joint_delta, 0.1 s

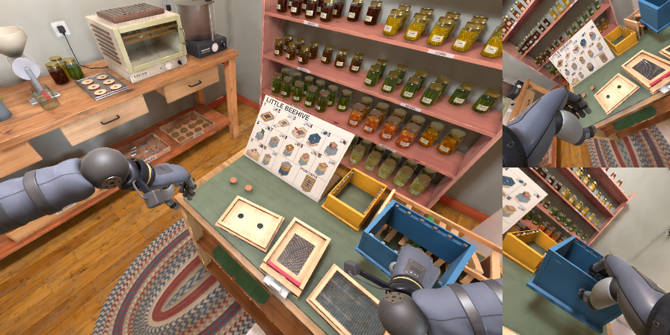R joints 48 73 -115 135 -16 -110 136, 318 -411 998, 28 -38 -88, 58 -66 47, 6, tips 16 35 123, 22 57 126, 4 55 125, -12 55 121, -27 58 108. L joints 69 53 -79 115 64 -54 21, 501 128 1098, 0 0 -100, -71 71 0, 24, tips 15 -27 124, 21 -66 125, 4 -66 125, -12 -67 122, -28 -68 109. Torso joints 874. Base. Camera 131 -10 1586, 69 -8 -72, -12 -99 0

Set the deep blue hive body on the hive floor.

R500500500501499497499494t498522491i498483493m501491496r500498499l500500500 L500500500500501500500499t500500500r500500500l500500500 B500500500
